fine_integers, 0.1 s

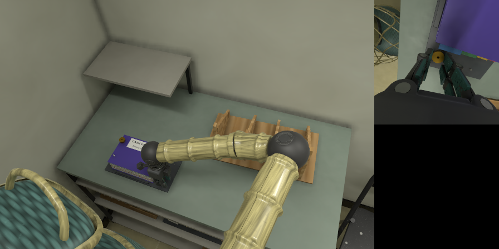R 523 141 45, 0 1 -100, 100 2 0, 27. Base. Camera 91 -293 1213, 51 31 -80, 39 -92 -11
52263,14059,4527,-21974,-22403,-143,2680,0,0,0

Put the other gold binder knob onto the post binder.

52327,13845,9011,-21975,-22405,-139,29,2,3,1
